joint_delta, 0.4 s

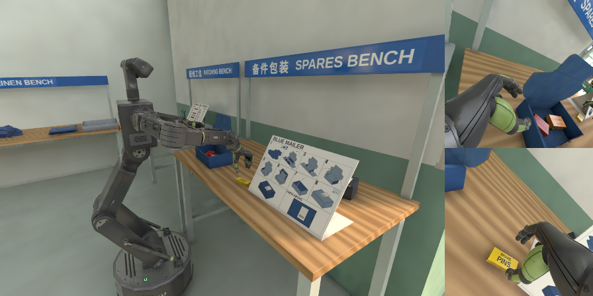R joints 84 83 -99 105 77 -37 14, 474 -396 90, 4 2 -100, 97 24 5, 62, tips 15 8 124, 24 85 126, 7 85 125, -10 40 66, -21 39 60. L joints 39 75 -55 102 151 -26 -6, 483 233 164, 0 -93 -38, -100 0 0, 52, tips 15 -13 124, 24 -81 126, 6 -80 125, -10 -40 66, -21 -39 60. Torso joints 452. Base. Camera -72 -1293 543, 41 86 -31, 90 -44 -3

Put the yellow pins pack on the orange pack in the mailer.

R498501501493502504493501t500500500i500500500m500500500l500500500 L500500500500500500500501t500500500i500500500m500500500r500500500l500500500 B500500500
